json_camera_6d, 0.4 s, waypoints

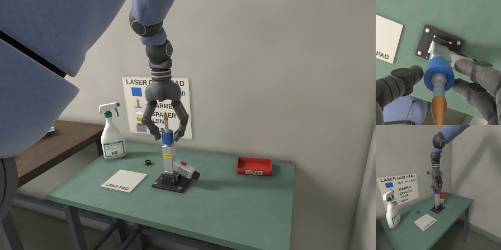R -67 28 862, 6 93 36, 100 -3 -9, 40, tips 0 -32 177, 15 31 178, -15 30 178. Base. Camera 525, -6 -93 -36
{"arm": {"position": [-0.067, 0.028, 0.862], "rotation": [0.076, -0.366, 0.928, 0.995, -0.027, -0.092], "gripper": 0.040, "thumb": [0.000, -0.032, 0.177], "index": [0.015, 0.031, 0.178], "middle": [-0.015, 0.030, 0.178]}, "base": [0.000, 0.000, 0.000]}

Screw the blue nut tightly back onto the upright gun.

{"arm": {"position": [-0.068, 0.029, 0.861], "rotation": [-0.611, -0.251, 0.751, 0.789, -0.264, 0.554], "gripper": 0.039, "thumb": [0.000, -0.032, 0.177], "index": [0.015, 0.030, 0.178], "middle": [-0.015, 0.030, 0.178]}, "base": [0.000, 0.000, 0.000]}
